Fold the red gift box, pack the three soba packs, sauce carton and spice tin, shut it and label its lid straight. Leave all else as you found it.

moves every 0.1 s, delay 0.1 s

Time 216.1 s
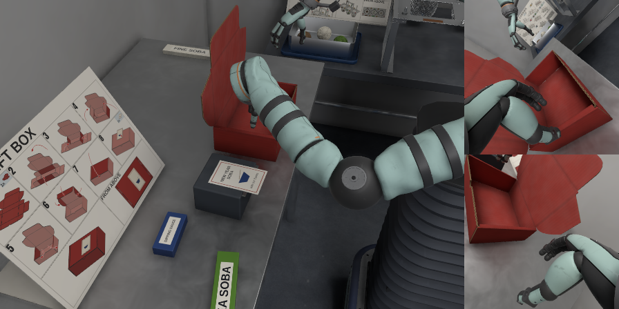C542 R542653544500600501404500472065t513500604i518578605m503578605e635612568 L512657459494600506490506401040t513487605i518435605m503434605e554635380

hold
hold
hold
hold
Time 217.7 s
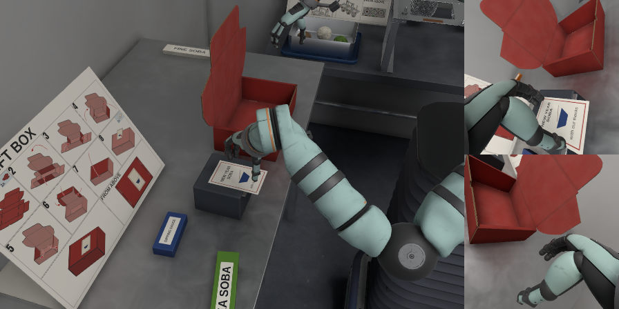C542 R542653544500600500404500471065t513500604i518578605m503578605e635612568 L505658414495600502561505421065t513500605i518422606m503422605e570643348

L494501462499482499500
L494501462500482499500e512500485
L494500461500482499500e512500487
L494500461500481499500
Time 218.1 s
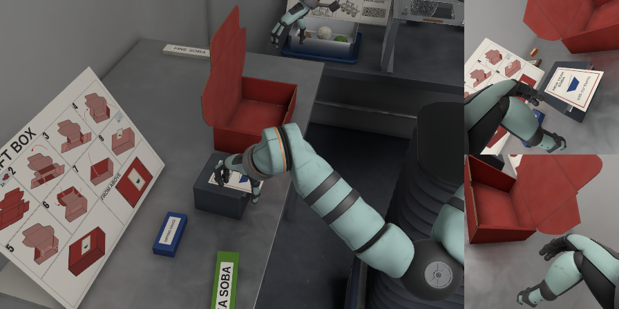C542 R542653544500600501404500471065t513500604i518578605m503578605e635612567 L502659397497600501580503441066t513500605i518422606m503422605e576643341

L494500462499481499500
L494501462499482499500
L494501462500482499500
L494501462500482499500
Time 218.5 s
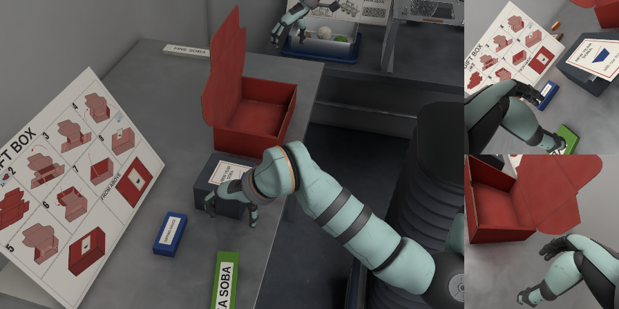C542 R542653544500600501404500471065t513500604i518578605m503578605e635612567 L499660380498600501594502466066t513500605i518422606m503422605e580641335

L494503460499481499500e507500494
L494506459499482499500e507502496
L495516463499488500500
L496523469499494500500
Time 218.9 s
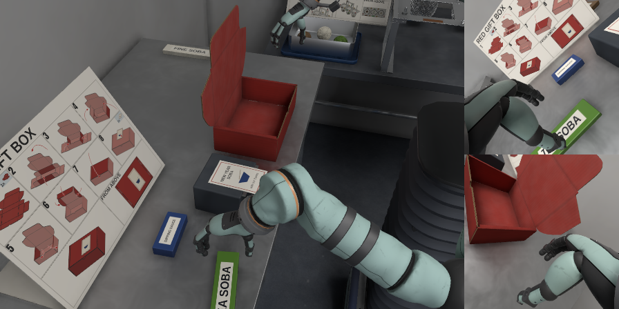C542 R542653544500600501404500471065t513500604i518578605m503578605e635612567 L496664363500600500599500489066t513500605i518422606m503421605e584641332

L498517482
hold
hold
hold
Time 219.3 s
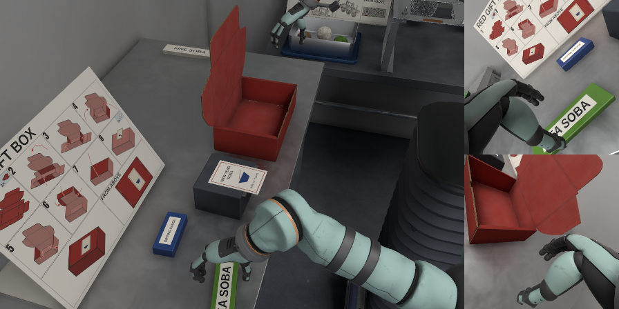C542 R542653544500600501404500471065t513500604i518578605m503578605e635612567 L495669358500600500600500491066t513500605i518422606m503421605e586642331

hold
L501512499
L501525499
L501526500501500501500
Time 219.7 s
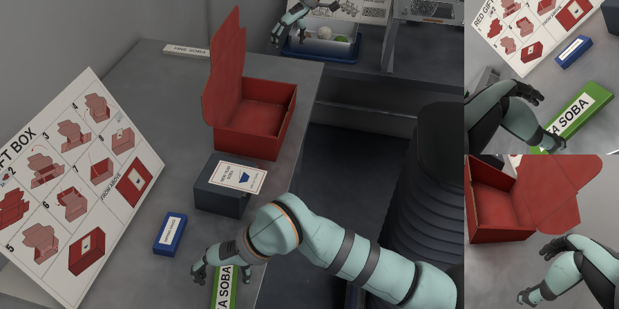C542 R542653544500600501404500471065t513500604i518578605m503578605e635612567 L495675358500600500600500491066t513500605i518422606m503421605e587644332

L501522500
L501519500
L501517500
L501509500
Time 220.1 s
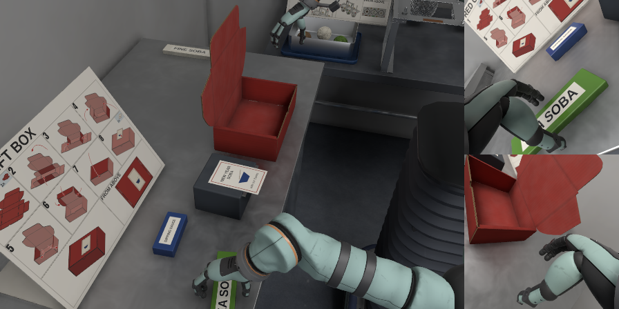C542 R542653544500600501404500471065t513500604i518578605m503578605e635612567 L495684358500600500600500491066t513500605i518422606m503421605e589648335

hold
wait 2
Lt500495500i500504500m500505500
L501499500
Lt500495500i500504500m500505500
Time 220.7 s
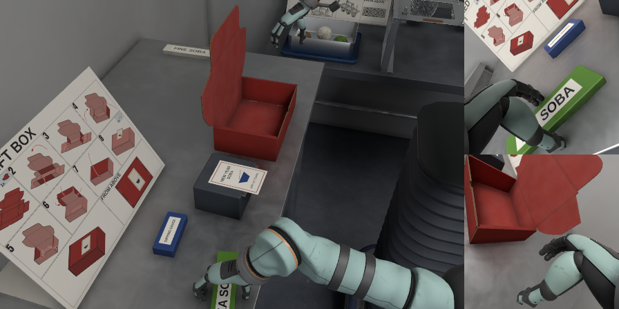C542 R542653544500600501404500471065t513500604i518578605m503578605e635612567 L495685358499600500600501491061t513498605i518424606m503424605e589648335

Lt500495500i500504500m500505500
Lt500495500i500504500m500505500
Lt500496500i500504500m500505500
Lt500496500i500504500m500505500
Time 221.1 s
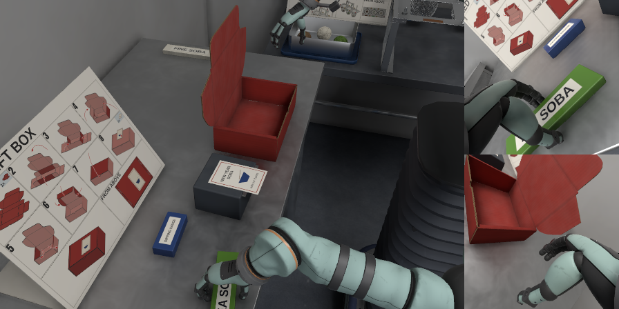C542 R542653544500600501404500471065t513500604i518578605m503578605e635612567 L495685358499600500600501491050t513492605i518429605m503430605e589648335

Lt500496500i500505500m500505500
Lt500496500i500505500m500500499
Lt499500500i500505500m500499500
Lt500498500i500502500m500502500
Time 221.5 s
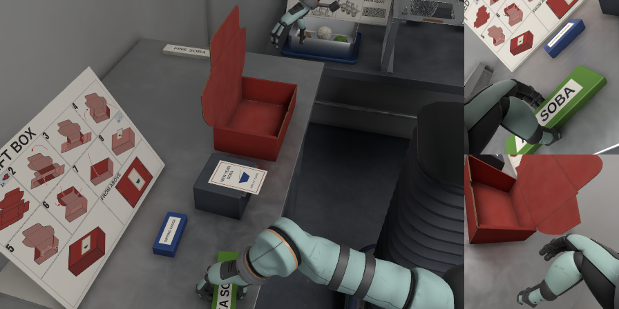C542 R542653544500600501404500471065t513500604i518578605m503578605e635612567 L495685358499600500600501491044t513489605i518434606m503432605e589648335

Lt500490499i500506499m500505499
Lt501482497i500510498m500507498
Lt501480497i500512498m500507499
Lt501480496i500512498m500508499
Li499513498
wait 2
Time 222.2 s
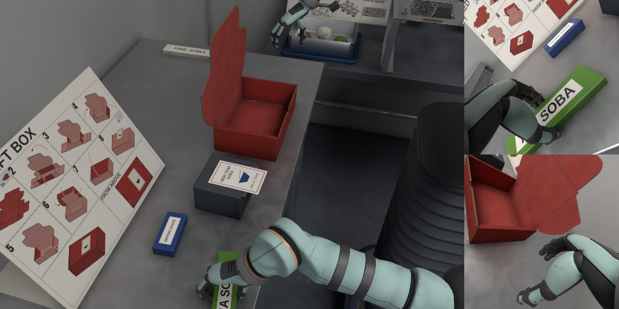C542 R542653544500600501404500471065t513500604i518578605m503578605e635612567 L495685358499600500600501491040t513487604i517435605m503435605e589648335

L501483500
L501467500
L501456499
L502451501
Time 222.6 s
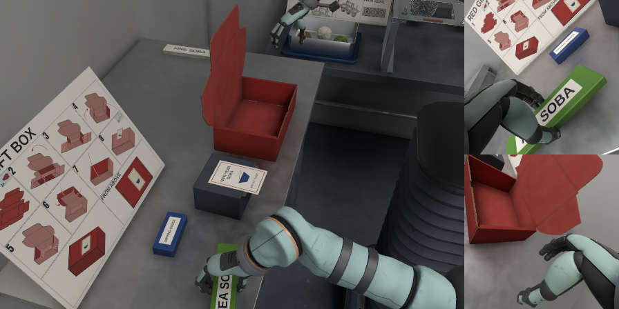C542 R542653544500600501404500471065t513500604i518578605m503578605e635612567 L495674358499600500600501491040t513487604i517435605m503435605e587644332

L505455514500501499500
L507462528500502500500e485491503
L510477540500502500500e486500510
L512490549500502500500e486505516
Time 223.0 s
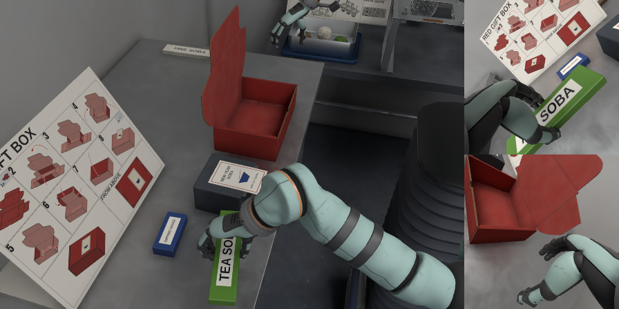C542 R542653544500600501404500472065t513500604i518578605m503578605e635612567 L498659369499600500599501489040t513487604i517435605m503435605e582640332

L512496553500503500500
L513498553500503499500
L513498552501503499500
L513498552501503500500
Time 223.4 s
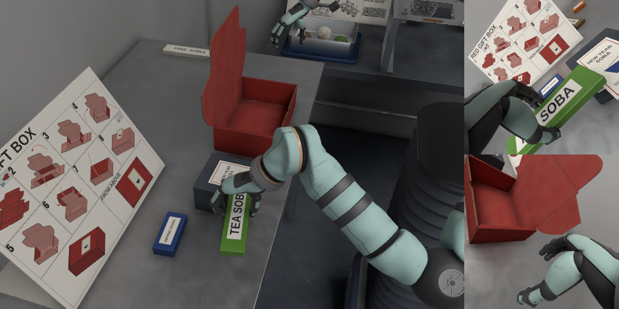C542 R542653544500600501404500471065t513500604i518578605m503578605e635612567 L503658395500600500599500485040t513487604i517435605m503435605e576643341

L513498553500503500500
L513498553500503500500e485509535
L513497552
L513497552501502500500
